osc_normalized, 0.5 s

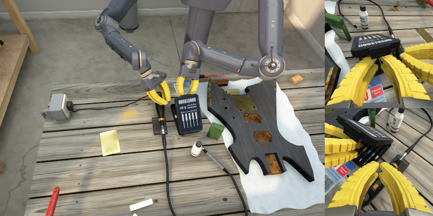R 574 -50 77, 34 67 -67, 89 -46 -1, 0. L 535 31 94, 79 6 -61, 23 -95 21, 6. Camera 1156 57 903, -55 -12 -83, -27 96 4

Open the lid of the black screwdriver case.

[-0.203, 0.236, -0.207, -0.003, -0.005, 0.002, 1.00, 0.036, 0.015, 0.051, -0.017, -0.002, -0.018, 0.87]
